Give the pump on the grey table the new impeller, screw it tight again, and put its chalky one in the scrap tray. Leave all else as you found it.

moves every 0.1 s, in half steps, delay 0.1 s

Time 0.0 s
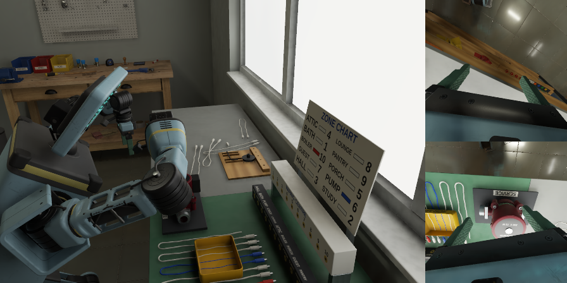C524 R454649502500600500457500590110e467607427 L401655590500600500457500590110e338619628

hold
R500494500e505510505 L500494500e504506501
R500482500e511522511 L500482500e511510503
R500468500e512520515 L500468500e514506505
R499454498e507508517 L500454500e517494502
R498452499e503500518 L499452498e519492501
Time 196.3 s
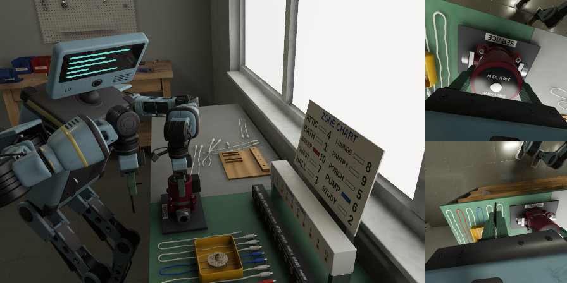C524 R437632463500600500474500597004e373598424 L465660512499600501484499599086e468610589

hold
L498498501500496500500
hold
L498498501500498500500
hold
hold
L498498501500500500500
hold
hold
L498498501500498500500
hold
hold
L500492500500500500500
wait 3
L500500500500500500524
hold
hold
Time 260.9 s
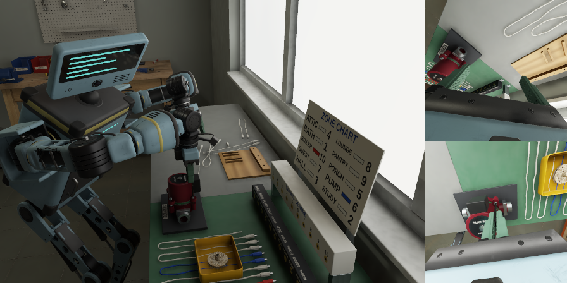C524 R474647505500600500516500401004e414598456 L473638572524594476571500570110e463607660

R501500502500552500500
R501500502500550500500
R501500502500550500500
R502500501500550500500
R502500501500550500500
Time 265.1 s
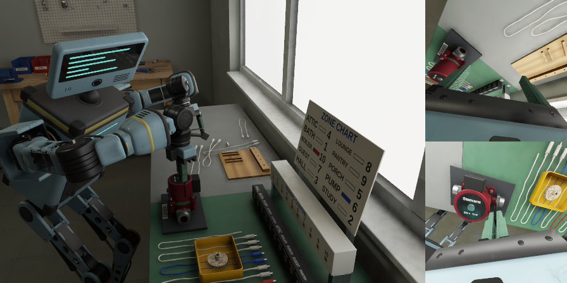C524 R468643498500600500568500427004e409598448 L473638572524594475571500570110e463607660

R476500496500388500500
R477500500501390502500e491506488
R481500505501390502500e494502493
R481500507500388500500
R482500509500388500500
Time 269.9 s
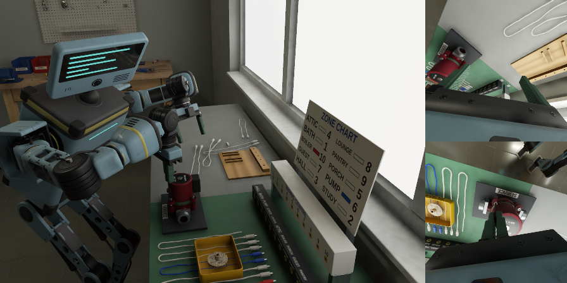C524 R457646503501600500440500580004e407607445 L473638572524594475571500570110e463607660

hold
R500504500
R500506500
hold
hold
R501504498500548500500e498490499
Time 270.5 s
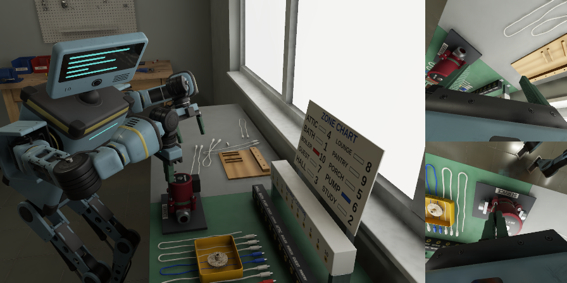C524 R457646503500600500440500580004e408607445 L473638572524594475571500570110e463607660

R503504495500598500500
R503504495500616500500
R501504496500616500500
R501504496500616500500
R499504496500616500500e495486497
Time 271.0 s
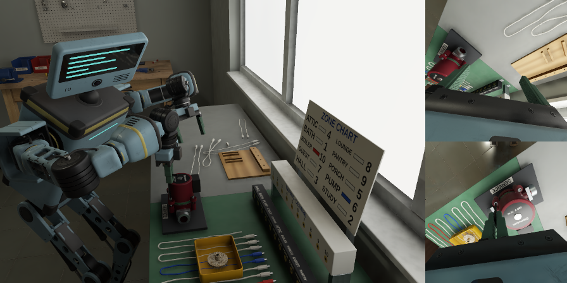C524 R457646502500600500525500597004e407605444 L473638572524594476571500570110e463607660

R499502496500616500500
R497502497500616500500
R498504499500616500500
R498502499498616501500
R496502501500616500500e496486499 Le500498500
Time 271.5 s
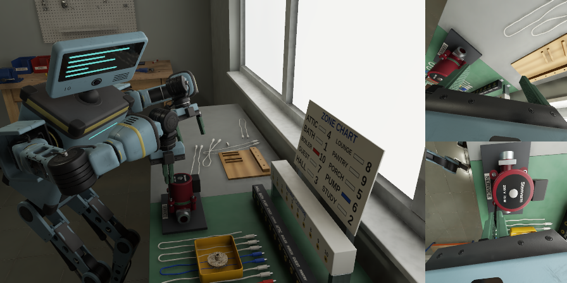C524 R456646501500600500598500522004e406603444 L473638572524594475571500570110e463606660

R496502501499616498500
R496502501500616500500
R499502502500616500500
R499502502500616500500e499486502
R499502504500616500500
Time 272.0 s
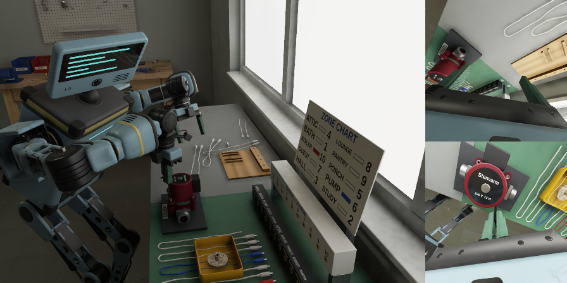C524 R455646501500600500564500423004e405600443 L473638572524594475571500570110e463606660

R501502504500616500500
R501502504500614500500e499482504
R501502504499614498500
R503502503499616498500
R503502503500616500500
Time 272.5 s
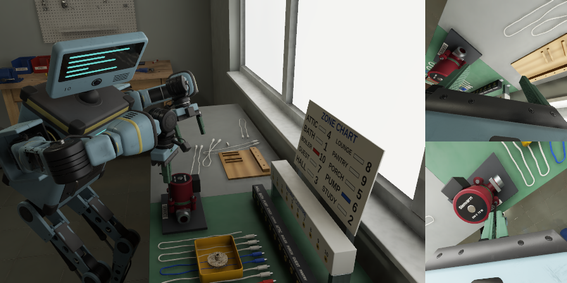C524 R455646502500600500461500408004e404595444 L473638572524594475571500570110e463606660

R505502503500614500500
R505500503499616498500e497480505
R505502503499616498500
R506502500500616500500
R506502500500608500500
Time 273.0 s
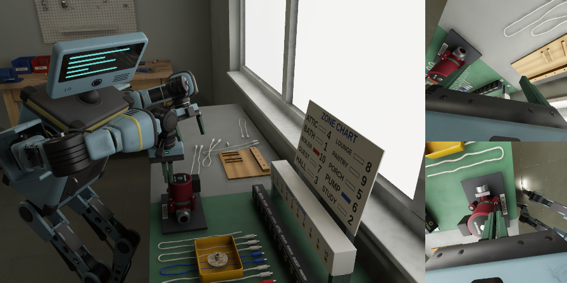C524 R456647503500600500400500492004e404591445 L473638572524594475571500570110e463606660

R504502499499566498500
R502502499499522498500
hold
hold
R500494500
R500486500499492498500
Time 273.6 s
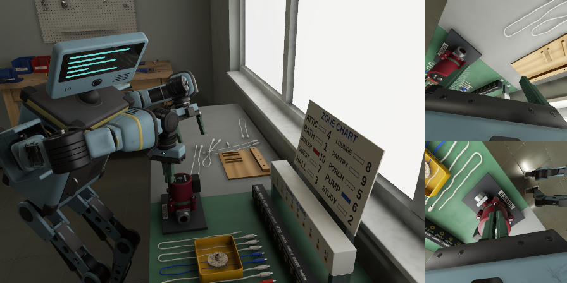C524 R456647503500600500405500533004e404590446 L473638572524594475571500570110e463606660

R498488501500452500500e495494497
R496496499500408500500
R498500499500388500500
R498500499500384500500
R497500497500384500500
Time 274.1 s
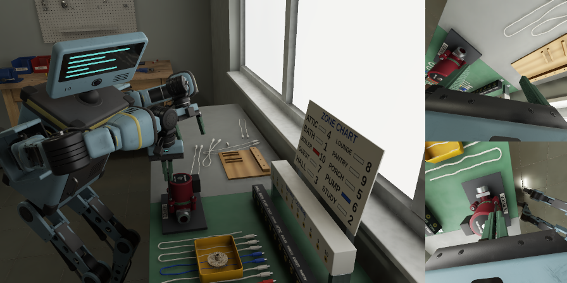C524 R456645503500600500403500476004e404591445 L473638572524594475571500570110e463606660

R497500497500384500500
R497500497500382500500e501512498
R498502499500382500500
R499500498500384500500
R501500496500384500500
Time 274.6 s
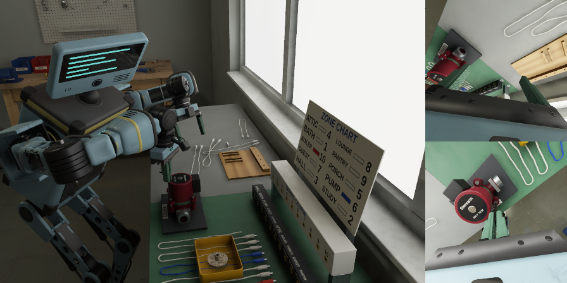C524 R455645502500600500479500402004e404596444 L473638572524594476571500570110e463606660

R501500496500384500500e502508499
R501502498500384500500
R501502498500384500500
R503502497500382500500
R504500499500384500500
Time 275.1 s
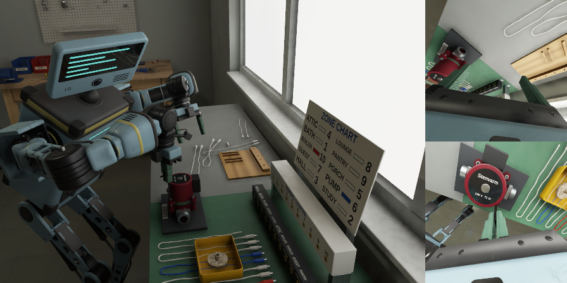C524 R456645501500600500578500437004e405600443 L473638572524594475571500570110e463606660

R502500501500384500500e505506505
R504500501500384500500
R504500501500382500500
R502500501500382500500
R501500502500382500500e502506501
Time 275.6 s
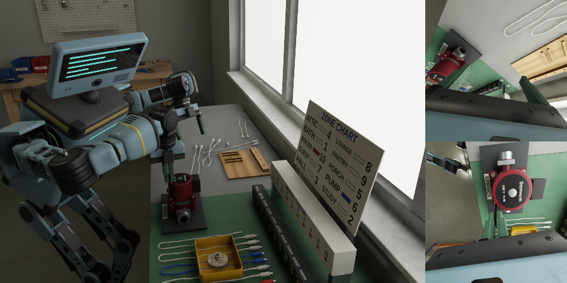C524 R457645501500600500591500541004e406603444 L473638572524594475571500570110e463606660

R501500502500382500500
R501502504500384500500
R501502504500384500500
R501500502500392500500
R501502502500432500500
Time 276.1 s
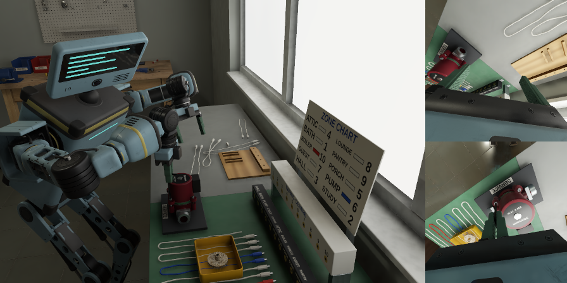C524 R457645502500600500504500600004e407606444 L473638572524594475571500570110e463606660

R500504500498476501500
R500508500
R500510500500500500500e497500497
R500508500e497500497
Re500500500
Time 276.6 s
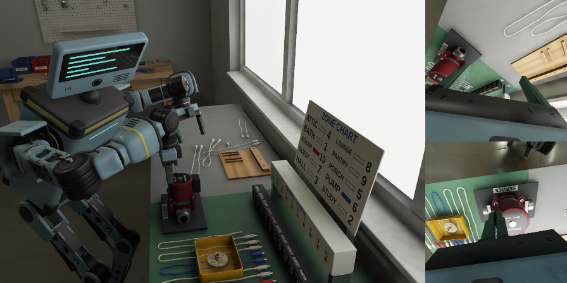C524 R457647502500600500474500596004e407607445 L473638572524594475571500570110e463606660

hold
hold
R499502498500550500500
R499502496500598500500
R499502496500616500500e495492495
R499502496500616500500
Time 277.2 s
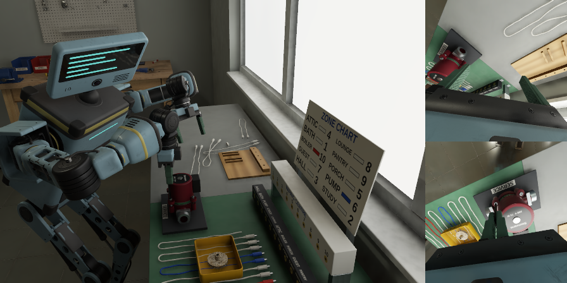C524 R457647502500600500510500600004e407607444 L473638572524594475571500570110e463606660

R499502496500616500500
R497502497500618500500e495490495
R497502497500618500500
R498502499500618500500
R498502499498616501500e498486499
